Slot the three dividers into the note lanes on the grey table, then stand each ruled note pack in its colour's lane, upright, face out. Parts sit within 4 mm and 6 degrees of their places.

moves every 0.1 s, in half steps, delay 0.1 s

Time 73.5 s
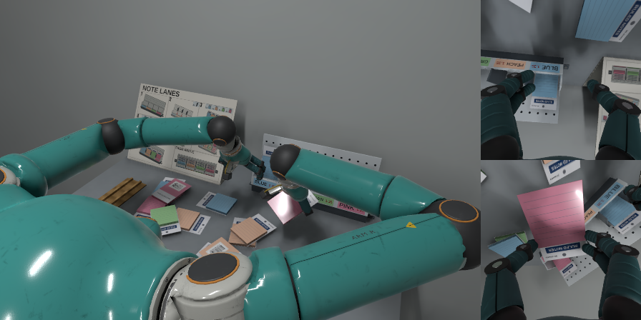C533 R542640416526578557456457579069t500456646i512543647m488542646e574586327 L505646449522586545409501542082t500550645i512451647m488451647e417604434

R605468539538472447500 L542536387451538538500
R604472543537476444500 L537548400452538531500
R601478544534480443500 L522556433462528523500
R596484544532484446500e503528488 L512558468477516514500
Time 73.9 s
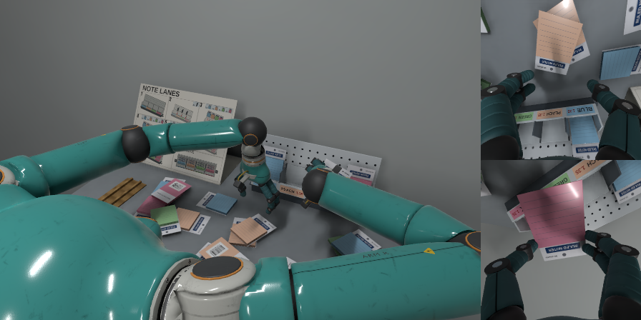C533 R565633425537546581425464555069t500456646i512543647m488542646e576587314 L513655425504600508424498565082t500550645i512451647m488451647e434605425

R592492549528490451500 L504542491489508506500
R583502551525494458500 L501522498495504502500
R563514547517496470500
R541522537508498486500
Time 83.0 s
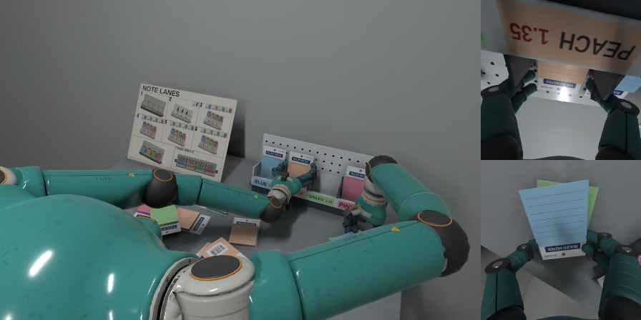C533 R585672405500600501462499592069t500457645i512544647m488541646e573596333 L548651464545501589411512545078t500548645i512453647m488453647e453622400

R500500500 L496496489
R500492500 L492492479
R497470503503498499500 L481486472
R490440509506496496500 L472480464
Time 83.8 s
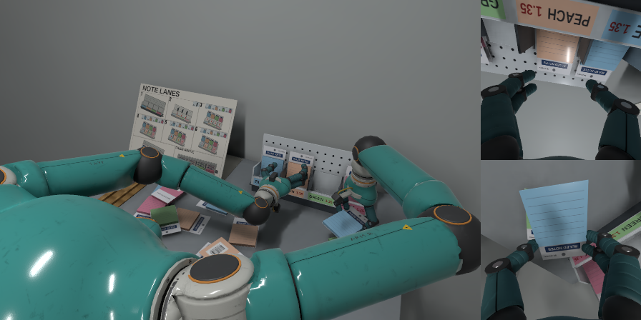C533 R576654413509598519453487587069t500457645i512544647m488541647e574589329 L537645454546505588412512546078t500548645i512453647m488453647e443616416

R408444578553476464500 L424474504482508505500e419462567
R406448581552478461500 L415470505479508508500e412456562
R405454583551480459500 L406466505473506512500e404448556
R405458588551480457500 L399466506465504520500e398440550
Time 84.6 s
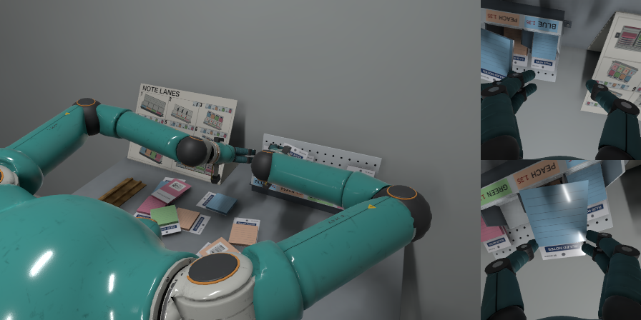C533 R536633452539539583416477550068t500457646i512544647m488541647e566595348 L496631455542554573410511543078t500548645i512453647m488453647e404593439

R442496588532496466500e433544580 L411468485464492524500
R472510571520498480500e448534554 L428472484482496512500
R495522548509500489500e468526530 L450486489
R507516525 L474488495
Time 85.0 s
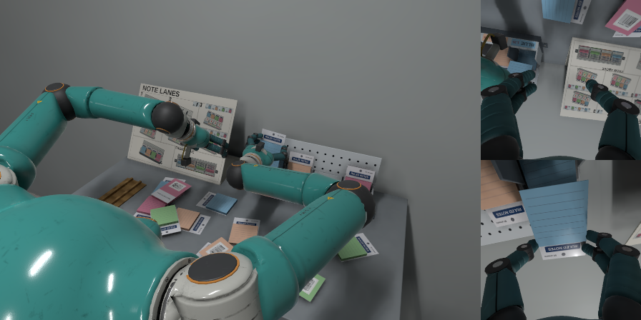C533 R526633471542512590411486543068t500457646i512544647m488541647e551606366 L476625452530573562407507537078t500548645i512453647m488453647e387582439

R507508509 L490496498
hold
L500500500
hold
hold
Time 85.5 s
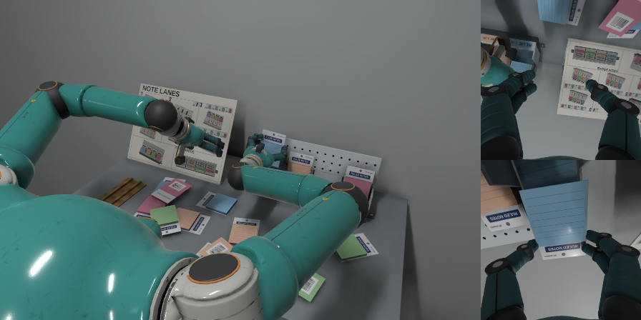C533 R527634472542511590411486543068t500457646i512544647m488541647e551607367 L475625451530573561407507537078t500548645i512453647m488453647e386581439

hold
R500516500501498492500
R502534501504498486500
R504552502502500490500
R501558503
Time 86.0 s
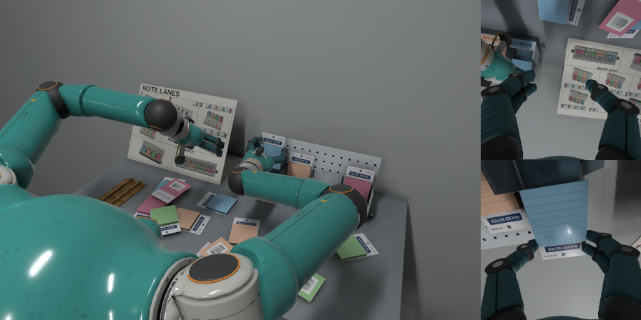C533 R527638472542508591410491542068t500457646i512544647m488541647e550610367 L475625451530573561407507537078t500548645i512453647m488453647e386581439

R501552503e488526503
R501542503e490518502
R500526500
R499518497
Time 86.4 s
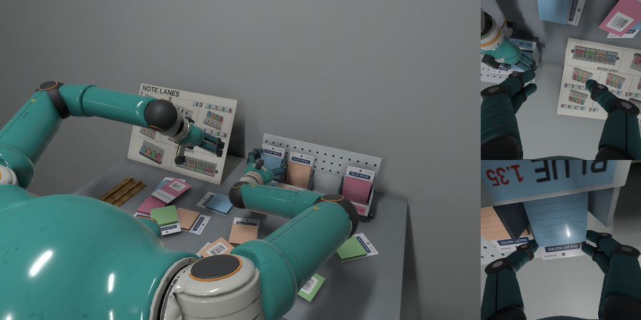C533 R527649473542507591410492542068t500457646i512544647m488541647e547616368 L475625451530573562407507537078t500548645i512453647m488453647e386581439

hold
R500502500
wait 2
R500502500t500506500i500494500m500496500 Lt500502500i500498500m500498500
Rt500499500i500499500m500499500
Rt500498500i500502500m500502500
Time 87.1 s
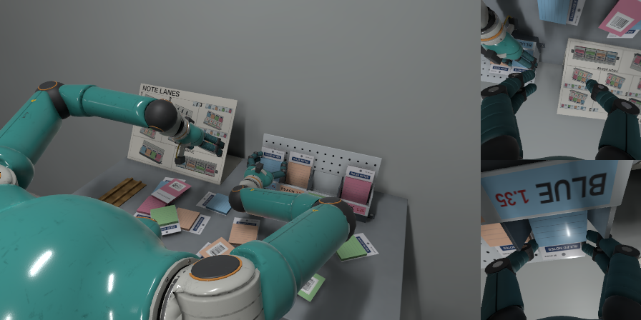C533 R527651472542507591410492542069t500457646i512545647m488541647e547617368 L475625451530573562407507537080t500549645i512452647m488453647e386581439

Rt500497500i500503500m500503500
Rt500497500i500504500m500504500
Rt500495500i500505500m500507500
Ri500502500
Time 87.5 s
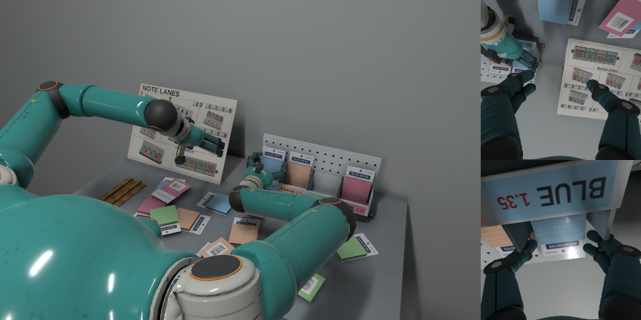C533 R527651472542507590410492542076t500453646i512548647m488544647e547617367 L475625451530573561407507537081t500550645i512452647m488452647e386581439

hold
Rt500499500
hold
R499498497
R497496492
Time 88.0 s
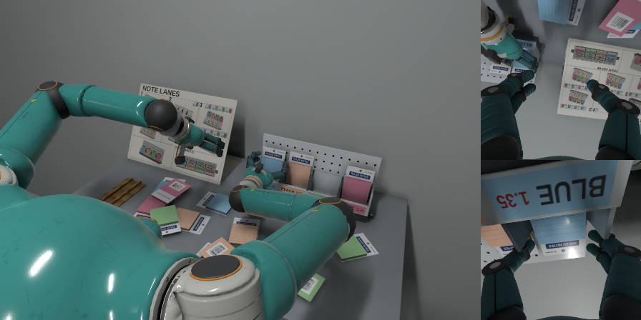C533 R527651472542507590410492542082t500450646i512550647m488549647e547617367 L475625451530573562407507537081t500550645i512452647m488452647e386581439

R490492478496500500500 L500504500498500499500
R481484459490498502500 L499508502496498498500
R474476443477498508500e531460485 L501520503489488495500
R470478434455500513500e532436488 L506538502477474488500
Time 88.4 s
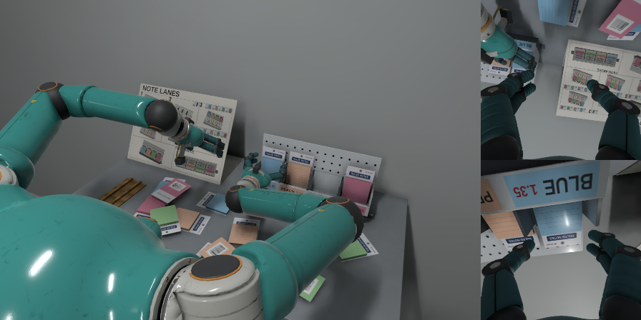C533 R523648464541516590410493542082t500450646i512550647m488549647e551613365 L475627452529575560406510533081t500550645i512452647m488452647e386583439

R467484429440498518500e527426488 L507554505464458482500
R467490429437496521500e520428489 L506558507452444479500
R469498430434494522500 L508560506448434480500
R469506430433494523500 L508562506451430483500
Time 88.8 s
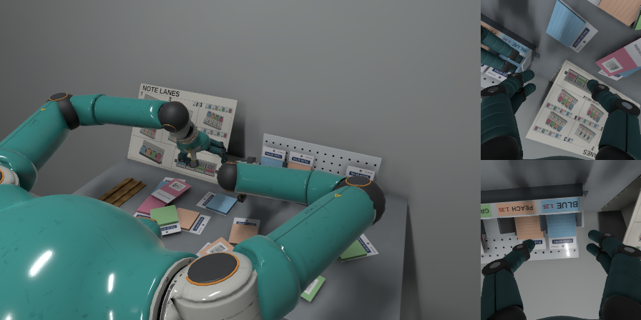C533 R517646450535554576409499542082t500450646i512550647m488549647e555601363 L476638452521586545404527495081t500550645i512451647m488452647e389589440

R469512430431492524500 L508560508453428488500
R470522428428490525500 L506560507456424492500
R472534433429490528500 L506560507458424497500e535534495
R472548438427490532500 L506562507460424502500
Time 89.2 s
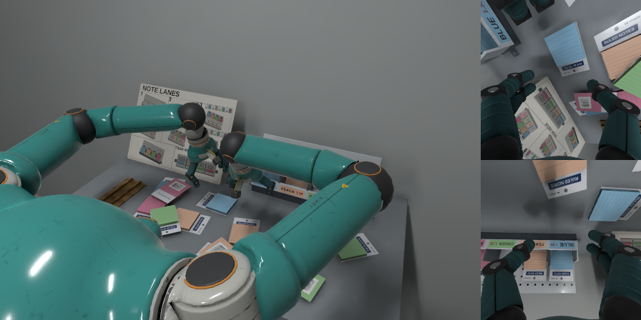C533 R510651433518590540406503535082t500450646i512550647m488549647e556592362 L477652453509597522427522436081t500550645i512451647m488452647e396600439

R479556454438492528500 L504558506467434505500
R489558476460494517500 L503550503478450506500
R496548489478496510500 L501536503488470503500
R499528497489498504500 L500522500495486502500
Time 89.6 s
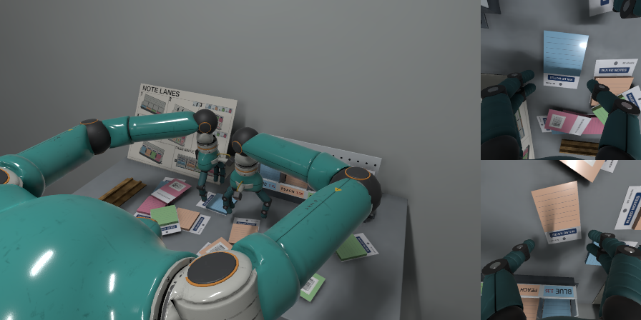C533 R506663424500600503404499529082t500450646i512550647m488549647e554597365 L478664453500600502462502407081t500550645i512451647m488452647e403607438

R498512499495500502500 L500508500499494502500
hold
L500502500
hold
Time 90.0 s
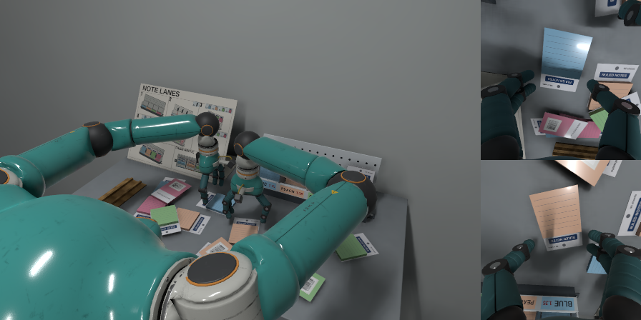C533 R506665424499600499404499529082t500450646i512550647m488549647e553600366 L478665453499600501466501406081t500550645i512451647m488452647e405608437

hold
hold
R500512500 L497512501
R499524502 L497524501
R497532501 L497530501500498500500
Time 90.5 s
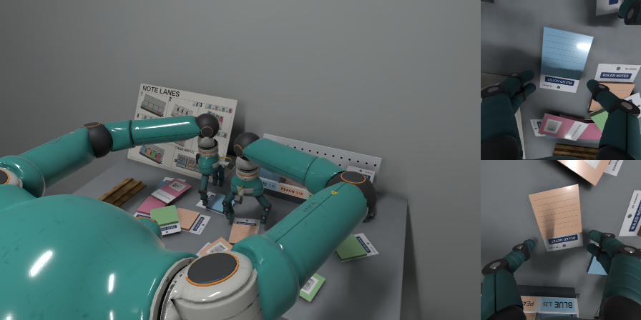C533 R506667423499600499404499529082t500450646i512550647m488549647e553601366 L477667453499600501466501406081t500550645i512451647m488452647e404609437

R498528499 L497526501500498500500
R498524499 L497522501
R500518500e497502501 L500518500
R500512500 L500512500
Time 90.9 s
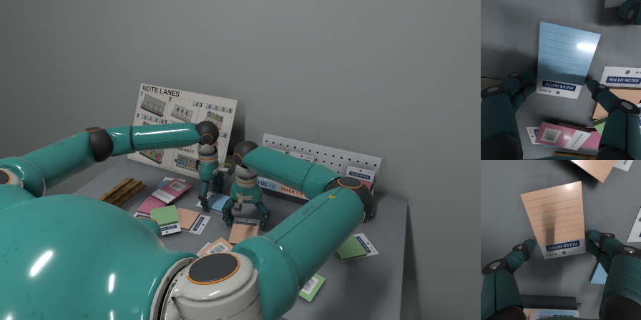C533 R505673424499600499404499529082t500450646i512550647m488549647e552604366 L477673453499600501467500406081t500550645i512451647m488452647e404612437

R500506500 L500508500
R500504500
L500504500m500499500
hold
Ri500499500
Rt500505500i500496500m500496500 Li500499499
Rt500512500i500488500m500488500
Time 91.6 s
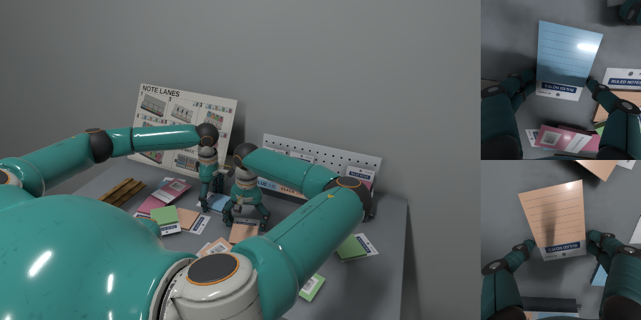C533 R505674424499600499404499529082t500450646i512549647m488549647e552604366 L477674453499600501467501406082t500550645i512451647m488452647e404613436

hold
Rt500510500i500488500m500488500 Lm500499499
Rt500497500i500499500m500499500
Rt500502500i500497500m500497500
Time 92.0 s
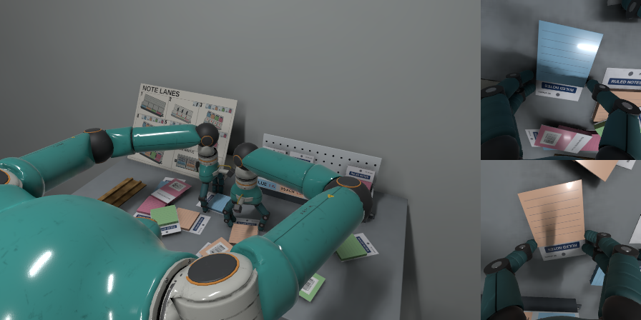C533 R505674424499600499404499529071t500454646i512543647m488541647e552604366 L477674453499600501467501406082t500550645i512451646m488451646e404613436

Rt500507499i500495499m500494499 Lm500499500
Rt500511499i500493499m500493499 Li500501501m500500501
hold
Rt500513499i500490499m500490499
Rm500489499
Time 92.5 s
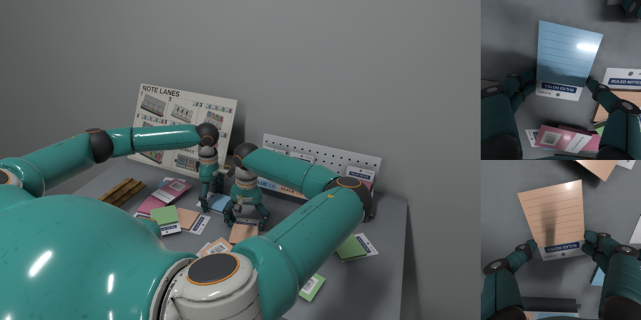C533 R505674424499600500404499529070t500455645i512542646m488541646e552604366 L477674453499600501467501406082t500550645i512451647m488451647e404613436

Lt500499500
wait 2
R500498500501500498500
R502486501503502499500
R506456502508502497500
R511428505517504492500 Lt500499501i500501500m500499500
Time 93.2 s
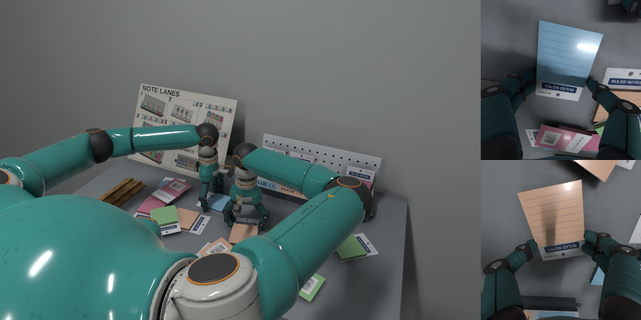C533 R506671424499600501405499530069t500455645i512542646m488541646e553601366 L477674453499600501467501406082t500550645i512451647m488451647e404613436

R528412516538508482500
R547408531561512474500
R561412540573514473500 Lt500499500
R568422545575512473500
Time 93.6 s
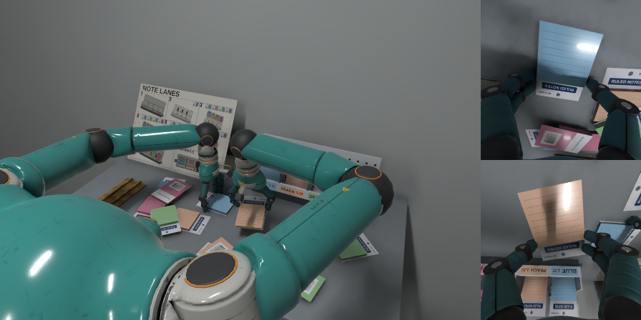C533 R514652429515592535407502537069t500455645i512542646m488541646e560592357 L477674453499600501467500406082t500550646i512451647m488451647e404613436

R570430550575512473500 Li500499500m500501500
R569440552571510476500
R570450554570508478500e520528469
R568460555568506479500e514538478
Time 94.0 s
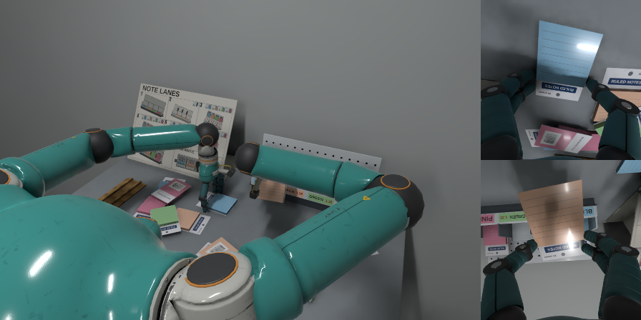C533 R530637441534556575410496544069t500455645i512542646m488541646e566594349 L477674453499600501467500406082t500550646i512451647m488451647e404613436

R566472559563504481500
R563484562555504483500
R549504554540502489500
R529518543523500492500
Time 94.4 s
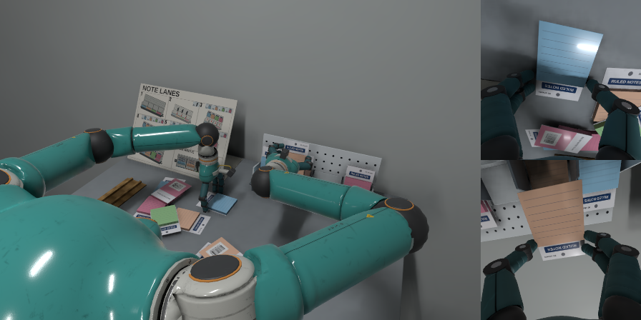C533 R542631453541519589411489544069t500455645i512542646m488541646e566603347 L477674453499600501467500406082t500550646i512451647m488451647e404613437

R517518527511500496500
R508512512
R502506505503500499500
hold
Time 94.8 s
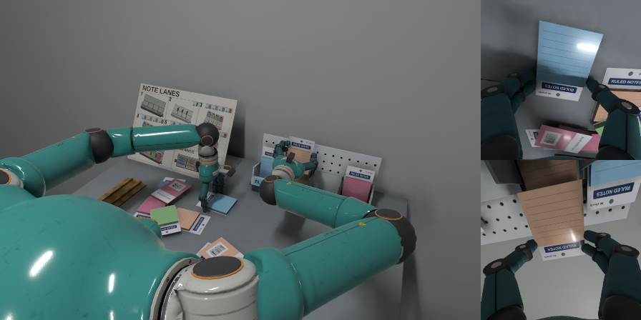C533 R546634459541507591410487542069t500455645i512542646m488541646e565609349 L477674453499600501467501406082t500550646i512451647m488451647e404613437

hold
R502500501 Lt500500499
Li500500499
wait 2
Lt500500501
R500504500 Li500500501
R502516505
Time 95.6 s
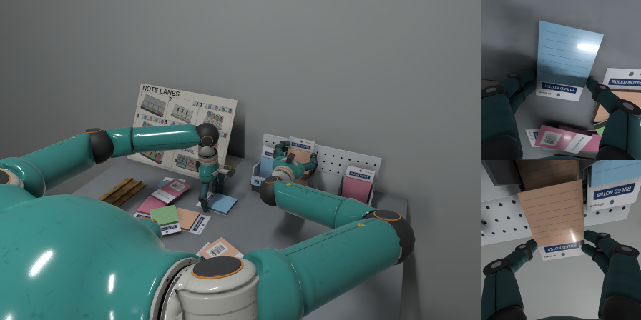C533 R547634460542507591410487542069t500455645i512542646m488541646e564610349 L477674453499600501467501406082t500550645i512451646m488451647e404613437

R503534512498500499500e491512511
R502550512e488522512
R499558506e486532507
R501556503e488532503
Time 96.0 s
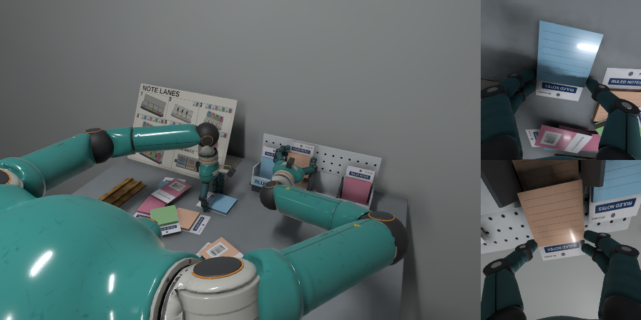C533 R547640461542507591410488542069t500455645i512542646m488541646e563613351 L477674453499600501467500406082t500550646i512451647m488451647e404613437

R502542501e490524502
R500530500
R500514500
R500504500
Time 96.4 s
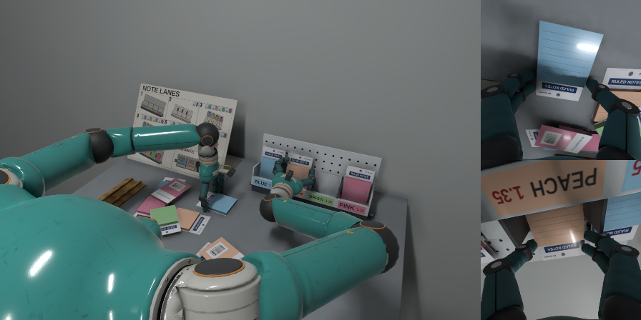C533 R547650462541507591410487542069t500455645i512542646m488541646e561618351 L477674453499600501467500406082t500550646i512451647m488451647e404613436

Lm500499500
R500502500 Lt500501500
hold
Rt500509500i500493500m500492500 Lt500496500i500504500m500504500
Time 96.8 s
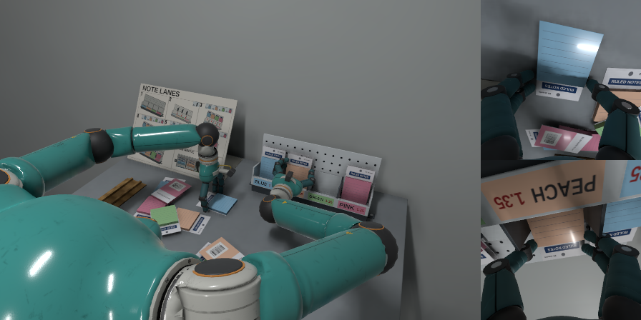C533 R547651462542507591410488542069t500455645i512542646m488540646e561619351 L477674453499600501467500406082t500550646i512451647m488451647e404613436

Rt500502500i500497500m500501500 Lt500488500i500512500m500512500
Rt500497500i500499500m500509501
Rt500496500i500501500m500510501 Li500512500m500512500
Rt500495500i500502500m500509500 Lt500502500i500501500m500501500
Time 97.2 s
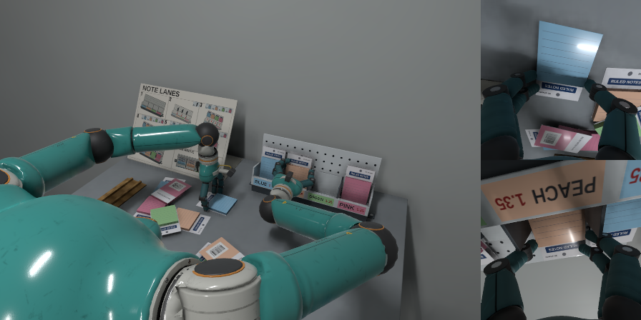C533 R547651462541507591410488542070t500454645i512545647m488538647e561619351 L477674453499600501467500406071t500545646i512457647m488459647e404613436

Lt500497500i500503500m500503500
Rt500499500i500502500m500505500 Lt500492499i500506499m500506499
Lt500489499i500508499m500507499
hold
Lt500488499i500510499m500510499
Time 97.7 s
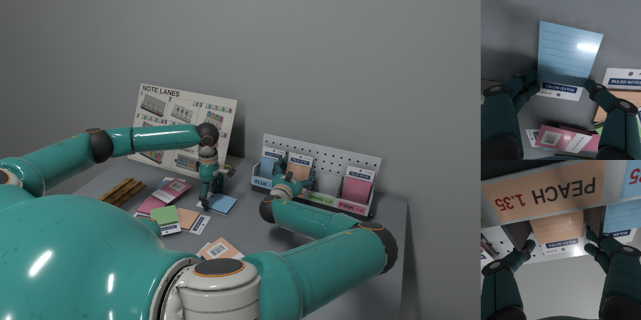C533 R547651462542507591410487542078t500451645i512547647m488547647e561619351 L477674453499600501467501406069t500545645i512458646m488459646e404613436

Lt500488499
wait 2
R498498495 L500496500
R495496487499498502500 L500484500503504499500
R487486464498494506500 L499454502511512494500
R482478440491494511500 L499422506519522491500
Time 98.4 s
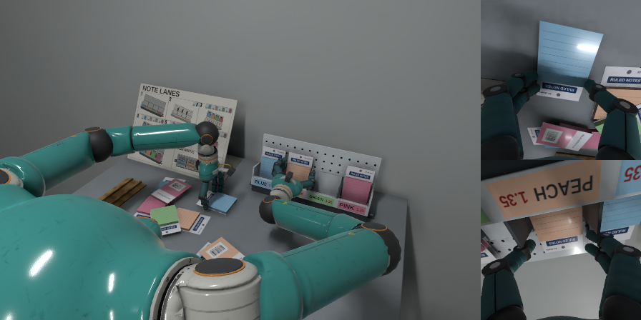C533 R546649458540509591410486540078t500451645i512547647m488547647e563617348 L477669454501600505463505407069t500545645i512458647m488459646e403611437

R500478419477502518500e542444448 L503394512530538487500e463442515
R524484410462510523500e541422446 L512380518541552485500e462434512
R545492411453518523500e534416447 L524376521552554485500e471436507
R558500416448524523500e521420457 L539378521558550486500e484440502
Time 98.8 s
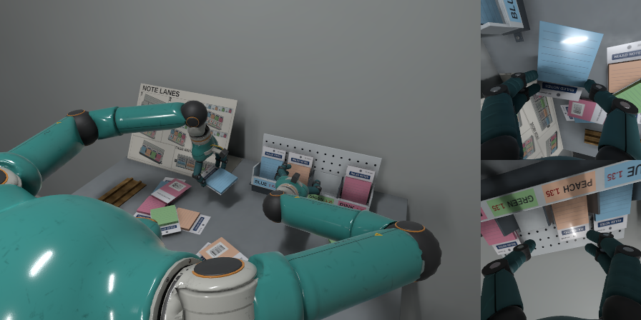C533 R548646441541532586414483547078t500451645i512547647m488547647e570607339 L479647458515595527440530426069t500545645i512458647m488459646e397601439

R566508424446530524500 L554388521564546493500
R570508430444534528500 L567398520569540497500
R573514431446540535500 L584416517575536504500
R574518436451544542500 L595440513580532511500
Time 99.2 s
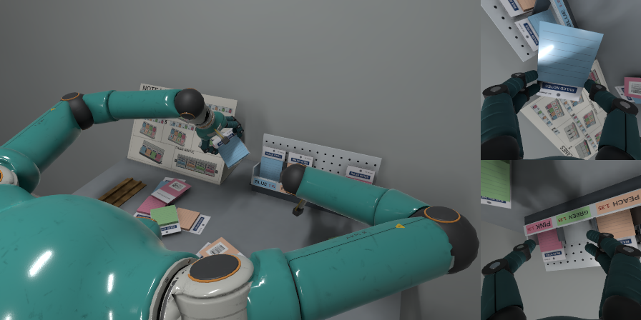C533 R563648424547570554430492571078t500451645i512547647m488547647e573592331 L492623463534572561423559473069t500545645i512458646m488459646e398589439

R571524441456546551500 L601478509583530521500
R568528444462548558500 L599512508583528529500e594502473
R560538452469550561500 L586546507581526535500e590518469
R552546459478548556500 L569568508574520536500e579538469
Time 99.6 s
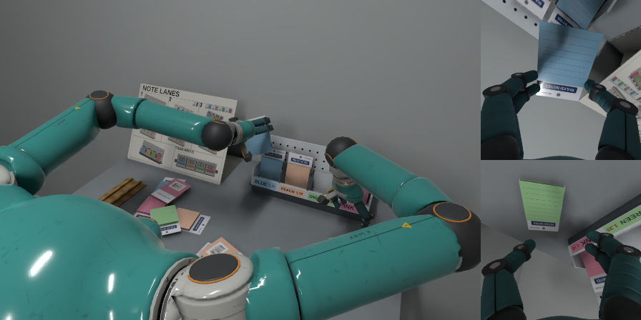C533 R579656409522597511467496594078t500451645i512547647m488547647e574589329 L516621466543528586413538531069t500545645i512458646m488459646e420587433

R535548474486536542500 L547570512553512529500
R518548488491524526500 L529560513527502518500
R506530496494514513500 L514536513512498507500
R501516498496506505500 L505520509505498504500
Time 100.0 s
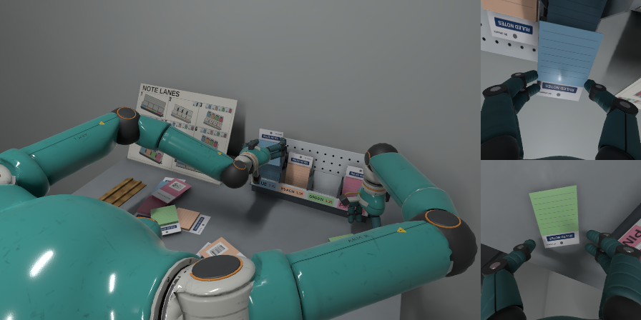C533 R584664405500600501487499599078t500451645i512547647m488547647e573594331 L524632468544511589411515542069t500545645i512458646m488459646e430595429

R500506500
L500504500500500500500
hold
hold
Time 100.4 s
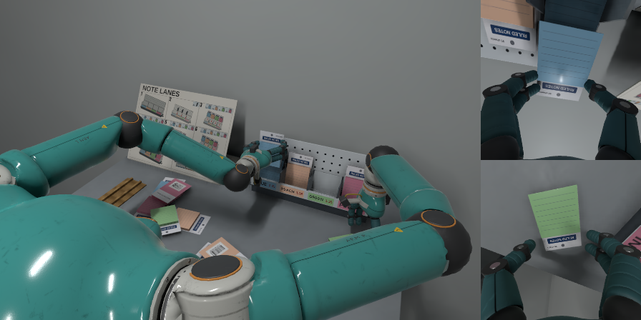C533 R584665405499600500488500599078t500451645i512547647m488547647e573595333 L524633469543510590410513542069t500545645i512458646m488459646e431597428

hold
R501512498t500499500i500502500m500502500 L501516503
R501524498500502500500 L504536506499500502500
R501532498 L504554506
R500530500500502500500t500499500 L502558505e511532490
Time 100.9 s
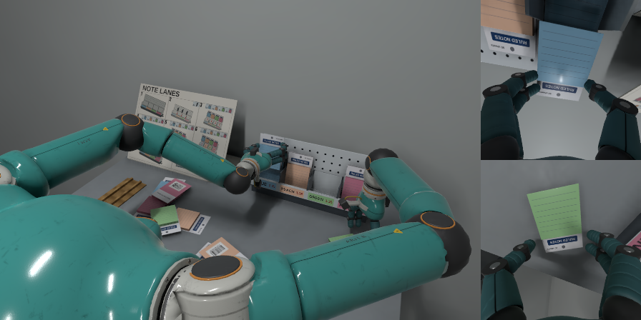C533 R584668405500600500489500599080t500451645i512548647m488548647e573596333 L525637469543511589410513542069t500545645i512458646m488459646e432599427

R500524500 L501554503
R500516500 L501540503
R500512500 L500528500
R500508500 L500516500
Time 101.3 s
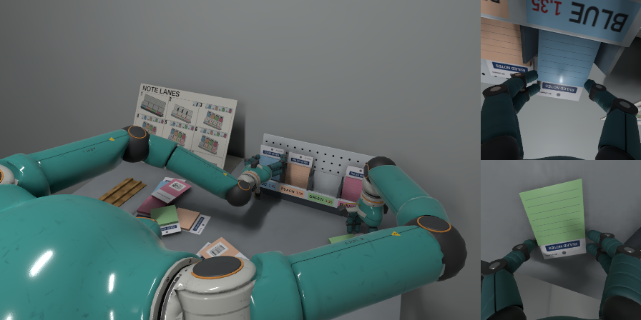C533 R584673405500600500490500599081t500450645i512548647m488548647e573599333 L525648470543511589410513542069t500545645i512458646m488459646e434606425

Rm500501500 L500508500
R500506500500500500500
Rm500502500
hold
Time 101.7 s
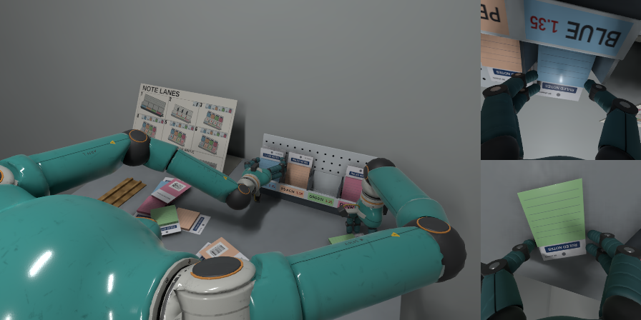C533 R584674405500600501490499599081t500450645i512548647m488548647e573599333 L525650470543511589410513542069t500545645i512458646m488459646e434608425

Rt500505500i500496500m500496500 Lt500491500i500507500m500508500
Rt500513500i500488500m500488500 Lt500497500i500502500m500503500
L500502500t500501500i500499500m500499500
Ri500488500m500488500 Lt500502500i500498500m500498500
Rt500498500i500499500m500499500 Lt500503500i500497500m500496500
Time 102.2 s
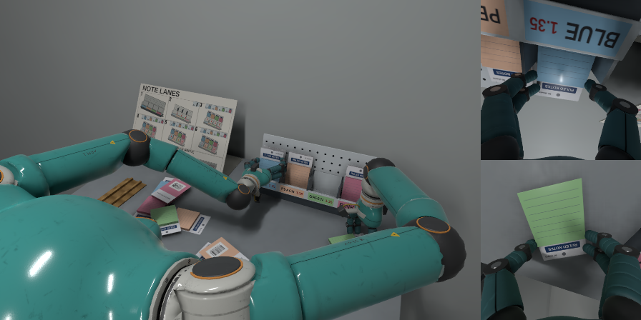C533 R584673405500600501490499599071t500455645i512543647m488542647e573599333 L525650470543511589410513542072t500546645i512456647m488459647e434608425

R499506497t500503500i500497500m500497500 Lt500504500i500496500m500495500
Rt500508500i500494500m500494500 Lt500504500i500496500m500493500
Rt500512499i500492499m500492499 Lt500502500m500495500
hold
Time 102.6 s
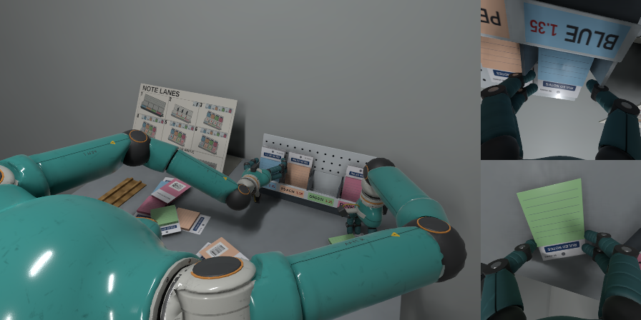C533 R584673405500600501490499599071t500454645i512543647m488541647e573599333 L525650470543511589410513542080t500550645i512452647m488453647e434608425

Rt500512499i500490499m500490499
Rt500512499
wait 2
R501500498 L498498495
R501490498501498498500 L495496487497500501500
R498466499508492492500e506472481 L485486469492500503500
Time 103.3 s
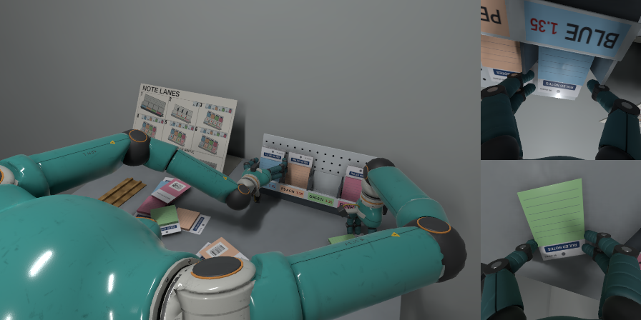C533 R584673405500600501490499599069t500455645i512542646m488541647e573599333 L525650469543511589410513542082t500550645i512452647m488451647e433607425

R496442505514486482500 L475478448483500508500
R488430512518474464500 L464470423462500518500e470438524
R479432524520462448500 L454470406442500529500e467426525
R474434535527458442500 L450472398433500534500e469434517
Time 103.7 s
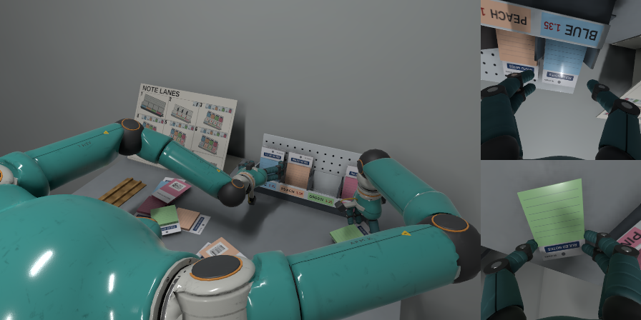C533 R583663406514598510477493597069t500455645i512542646m488541647e574592327 L519646458542528586409513540082t500550645i512452647m488451647e429600429

R471440542534458441500 L450480398431500533500e476452509
R469440547542460444500 L460482411445500526500e485466504
R466446553546462450500 L469490430462500518500
R468446558548466455500 L481494459480500511500
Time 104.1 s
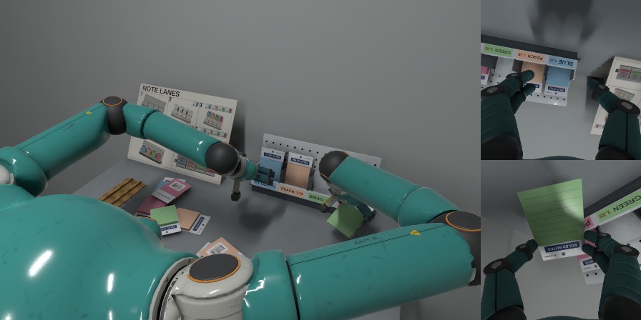C533 R578649416546578543444487582069t500455645i512542646m488541647e575587322 L509642437530571563407509535082t500550645i512452647m488451647e424588432

R471448562550468461500 L491498481491500505500
R471452568551470463500
R473456571550472465500
R475468578545474467500
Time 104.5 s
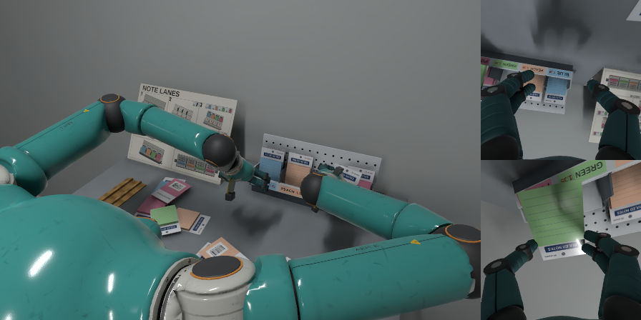C533 R571637430549540577422482559069t500455645i512542646m488541647e575593322 L506641431527578556406507534082t500550645i512452647m488451647e423587432

R483482580539480471500
R495502567527488479500
R505516550514496487500e485536539
R507516529
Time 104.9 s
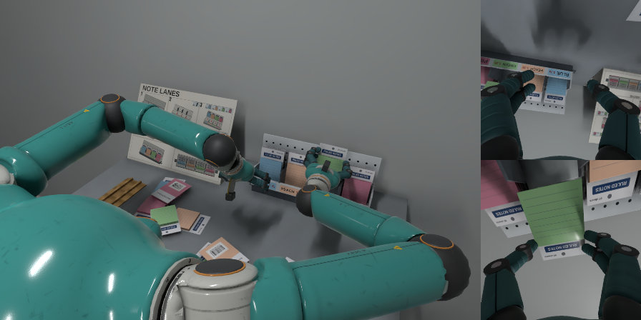C533 R567632447541507591410485542069t500455645i512542646m488541647e573605330 L506641431527579556406507534082t500550645i512452647m488451647e423587432

R505508513502502496500
R503504503
L500500500
hold
